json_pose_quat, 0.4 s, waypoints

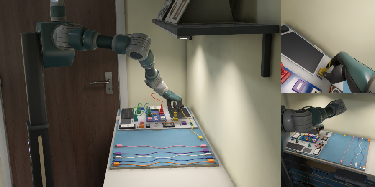R 606 -189 65, 8 1 -100, 95 -32 7, 3, tips 16 34 124, 16 60 126, 7 45 62, -11 43 56, -22 42 51. Camera -222 -1780 593, 36 91 -23, 93 -37 -3
{"arm": {"position": [0.606, -0.189, 0.065], "rotation": [0.017, 0.811, 0.583, 0.035], "gripper": 0.003, "thumb": [0.016, 0.034, 0.124], "index": [0.016, 0.060, 0.126], "middle": [0.007, 0.045, 0.062], "ring": [-0.011, 0.043, 0.056], "little": [-0.022, 0.042, 0.051]}}

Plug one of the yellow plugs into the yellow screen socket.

{"arm": {"position": [0.606, -0.189, 0.061], "rotation": [0.018, 0.811, 0.583, 0.034], "gripper": 0.000, "thumb": [0.017, 0.052, 0.118], "index": [0.019, 0.042, 0.119], "ring": [-0.010, 0.043, 0.056], "little": [-0.021, 0.041, 0.051]}}
